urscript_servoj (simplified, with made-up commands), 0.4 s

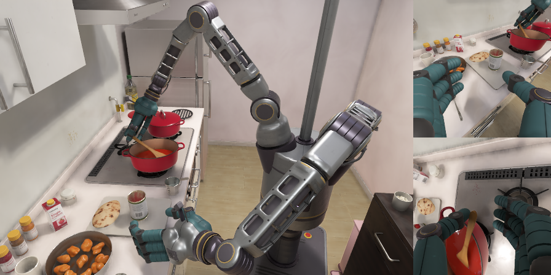R joints 85 14 -16 111 70 41 7, 110 -903 1012, 47 -34 -82, -87 -36 -35, 60, tips 0 -45 232, 37 43 235, 0 43 234, -37 43 235. L joints -19 75 3 61 55 67 -31, 660 -452 1046, -38 -86 -33, -92 40 0, 105, tips 0 68 232, 37 -65 234, 0 -65 234, -37 -65 235. Torso joints 118. Camera 1234 -70 1763, -82 -29 -49, -33 94 0
right: servoj([1.4844, 0.2487, -0.2834, 1.9361, 1.2301, 0.7120, 0.1241])
right: rq_move(179)
right: set_thumb([0.000, -0.045, 0.232])
right: set_index([0.037, 0.043, 0.235])
right: set_middle([0.000, 0.043, 0.234])
right: set_ring([-0.037, 0.043, 0.235])
left: servoj([-0.3398, 1.3116, 0.0552, 1.0624, 0.9563, 1.1686, -0.5486])
left: rq_move(122)
left: set_thumb([0.000, 0.068, 0.232])
left: set_index([0.037, -0.065, 0.234])
left: set_middle([0.000, -0.065, 0.234])
left: set_ring([-0.037, -0.065, 0.235])
set_torso([0.118])

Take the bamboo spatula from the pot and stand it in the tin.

right: servoj([1.5132, 0.2305, -0.3161, 1.9699, 1.2464, 0.7353, 0.1985])
right: rq_move(180)
left: servoj([-0.3399, 1.3114, 0.0551, 1.0627, 0.9566, 1.1676, -0.5487])
left: set_middle([0.000, -0.065, 0.235])
